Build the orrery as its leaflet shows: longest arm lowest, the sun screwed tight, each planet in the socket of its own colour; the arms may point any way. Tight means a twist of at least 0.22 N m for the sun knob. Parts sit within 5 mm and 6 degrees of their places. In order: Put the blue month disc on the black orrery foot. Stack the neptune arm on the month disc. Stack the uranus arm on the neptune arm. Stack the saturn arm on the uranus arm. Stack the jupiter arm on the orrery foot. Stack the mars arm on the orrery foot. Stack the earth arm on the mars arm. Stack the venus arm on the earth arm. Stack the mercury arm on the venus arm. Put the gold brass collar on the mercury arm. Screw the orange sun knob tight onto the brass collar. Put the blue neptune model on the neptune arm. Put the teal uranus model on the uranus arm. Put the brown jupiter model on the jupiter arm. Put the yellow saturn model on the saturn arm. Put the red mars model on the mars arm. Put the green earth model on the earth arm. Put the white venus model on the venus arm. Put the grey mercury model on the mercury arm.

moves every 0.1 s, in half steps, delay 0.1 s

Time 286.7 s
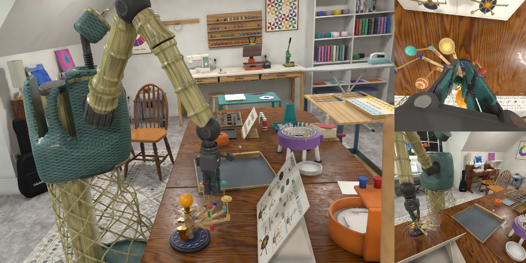C519 R501651511499600500464500407018e447487530

hold
R496504504500500497500
R495506506
R495506506500500497500
R496506504500500497500
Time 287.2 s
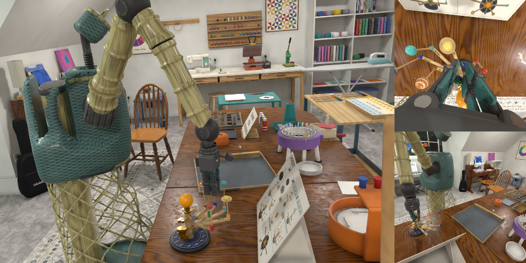C519 R500651512501600500464500407018e447487530

R497508503
R499510501
R499510501
R501508501
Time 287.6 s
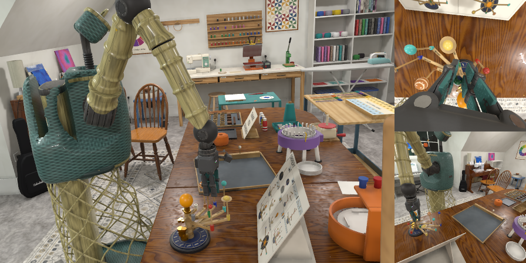C519 R500653512502600500464501407018e447488530

R501508501
R499508501
hold
hold
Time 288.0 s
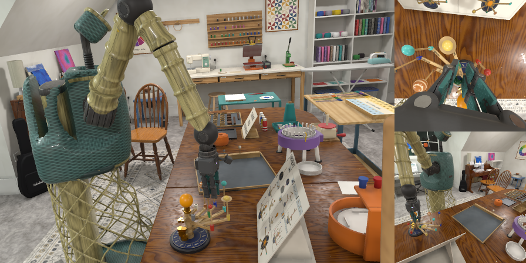C519 R500654513502600500464501407018e448489530

hold
R500508500
R499516501
R500520503
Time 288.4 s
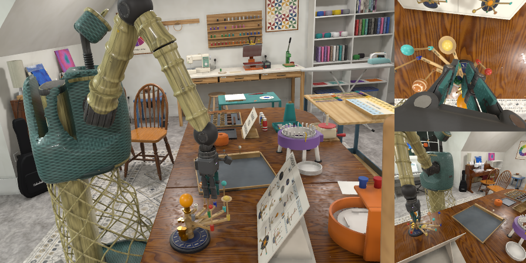C519 R500655512502600500464501407018e450490529

R500518503500500500516
R499510501
hold
hold
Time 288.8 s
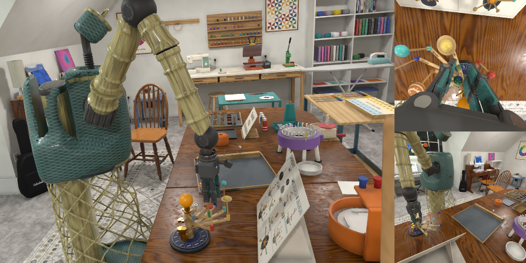C519 R500658513502600500464501407034e451491529

hold
R501502501
hold
hold
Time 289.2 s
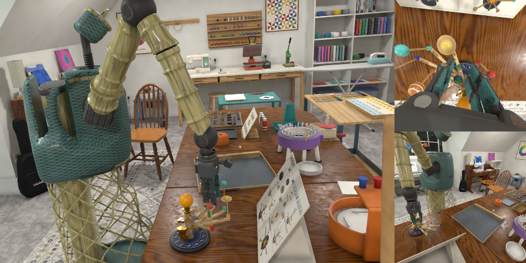C519 R500658513502600500464501407034e451491529

hold
R499488501
R499472501
R500450508
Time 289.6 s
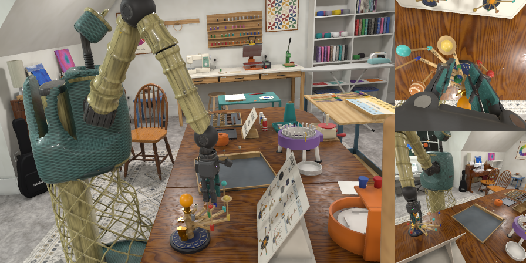C519 R500654513502600500464501407034e449489530

R502438518
R509448538499498499500
R514472559
R522496583499498499500
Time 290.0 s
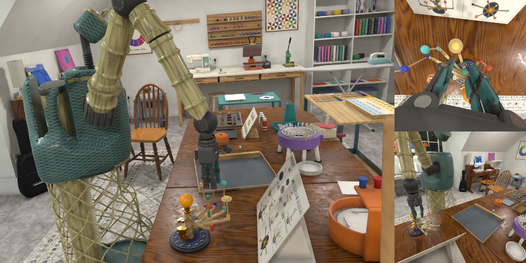C519 R502644521503600499464500407034e444482538

R527508598500498497500
R527512604500496497500
R526514605500496497500
R527514606500498497500
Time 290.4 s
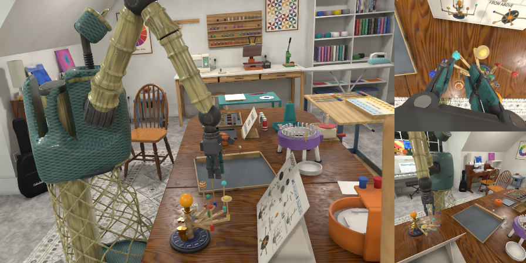C519 R508646542505600498467500406034e453481554

R527514606500498497500
R527514606501496496500
R527514606501496496500
R529514605501496496500
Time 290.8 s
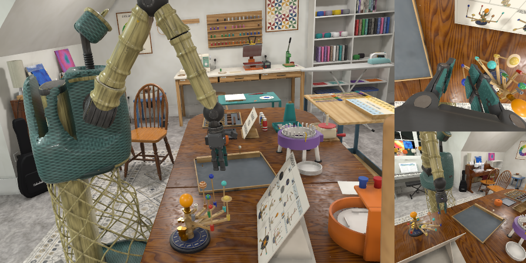C519 R513649565507600497469500405034e460482572

R530514606
R529512608500498497500
R527512606500496497500
R527512606501496496500
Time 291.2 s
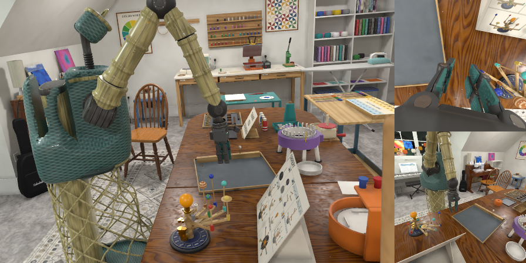C519 R520652591509600497471499404034e465485591

R529514605501496496500
R530514603501498496500
R529514605501498496500
R527514606500496497500
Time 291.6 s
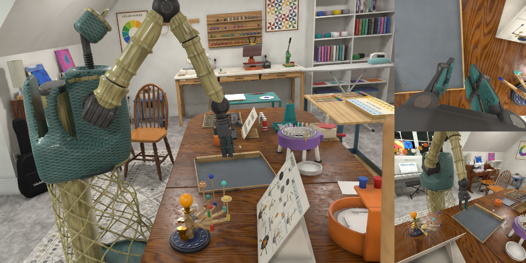C519 R526655614511599497473500404034e467489609

R529514605500496497500
R529514605501496496500
R529514605501496496500
R527512604
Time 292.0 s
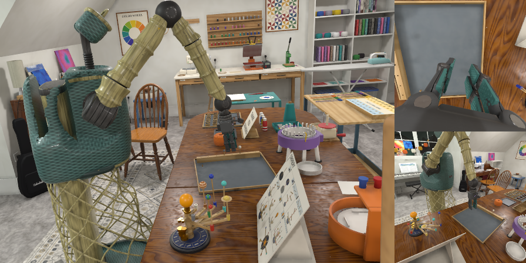C519 R533658637513599497476500403034e467495626

R526512605500498497500e493526567
R527514606500496494500e493528567
R529514605e492530568
R527514604500498497500e491532563
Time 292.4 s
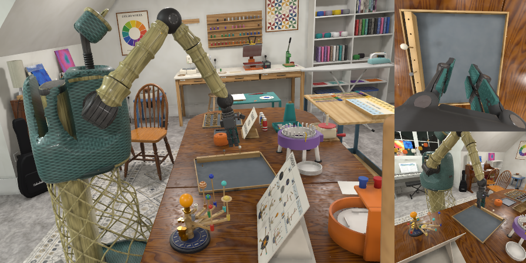C519 R538660657515599496477500403034e466502642

R527514604500496497500e501532544
R527514604501496496500e511532526
R527514604501496496500e518532519
R526516599e525536512
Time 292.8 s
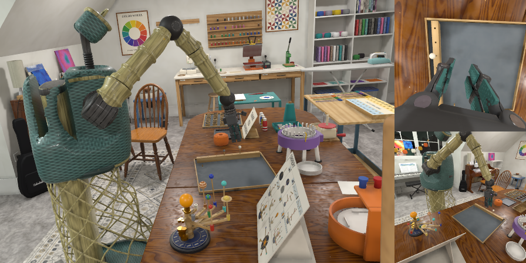C519 R544663680518598496480500402034e468510651

R524520592500498497500e529538504
R519532569501498496500e533540500
R513542542e529538504
R507540520e521528503
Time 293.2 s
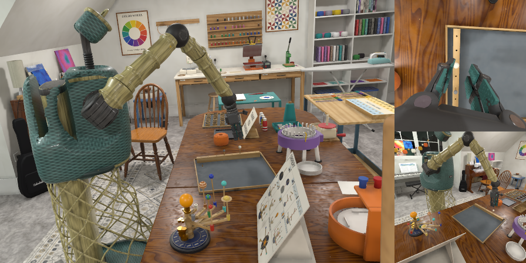C519 R548670696519598496481500402034e475520653

R502528507e513516498
R500514500e505504494
Re501498496
hold
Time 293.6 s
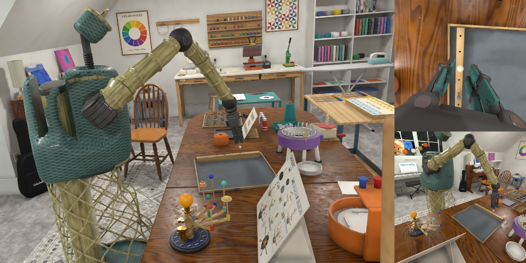C519 R548673696520598497481500402034e477522652

hold
hold
R499516499
R500530497
R500540497
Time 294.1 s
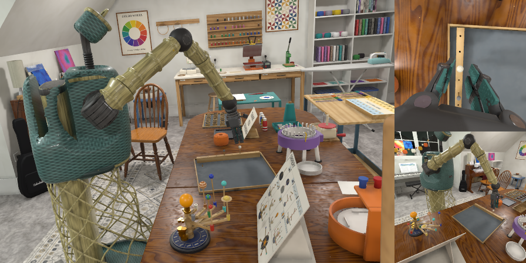C519 R548675696519598497481500402034e478524653

R501540499499500499500
R500534500
R499524501
R499514499
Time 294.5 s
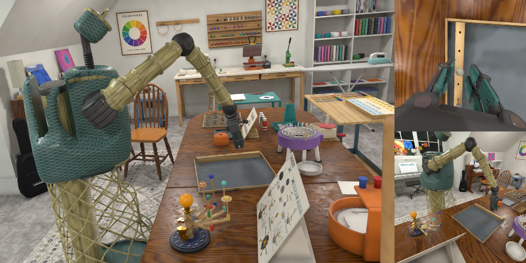C519 R548682696520598496481500402034e479529656

R499508499
hold
R499502501500500500466
hold
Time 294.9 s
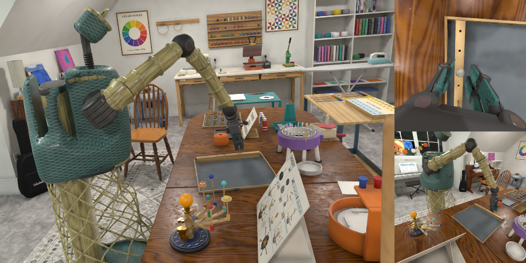C519 R548683696520598496481500402034e479530656

hold
hold
hold
hold
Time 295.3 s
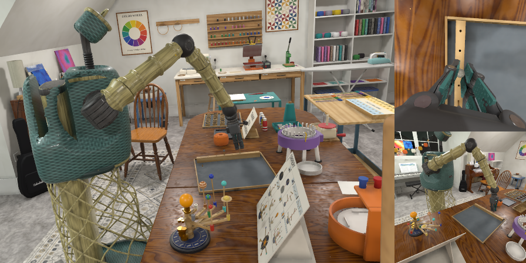C519 R548683696520598496481500402014e479530656

R500488500
R500470500
R500444497500498500500
R495426493e486440462
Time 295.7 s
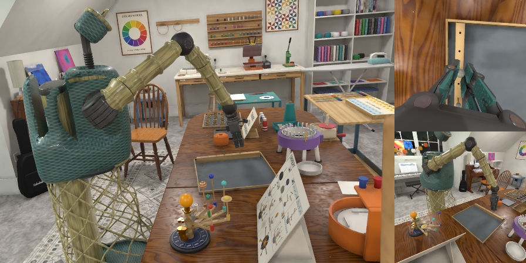C519 R548677696520598496482500402014e477525655

R491426481499496501500e485436454
R485440460499490501500e486438450
R476458437501484501500
R469470418501480501500
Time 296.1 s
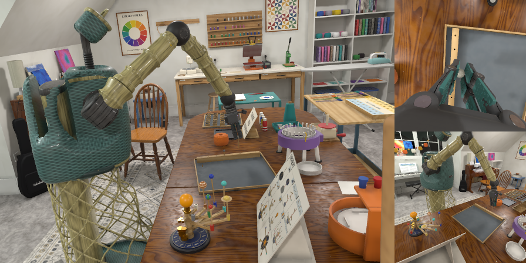C519 R545663687520598498489500401014e474512644

R466478404499478501500
R463482401499476501500
R462482403499476501500
R463482401499476501500
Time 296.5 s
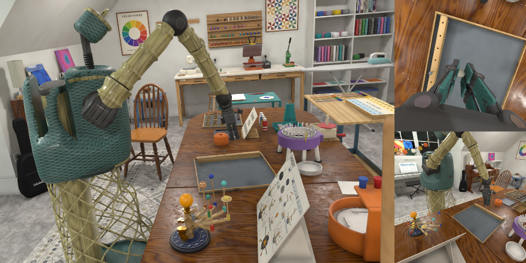C519 R537658666520598502507500400014e473500628

R463482401499476501500
R463482401499476501500
R462482403499476501500
R463482401499476501500e484464399
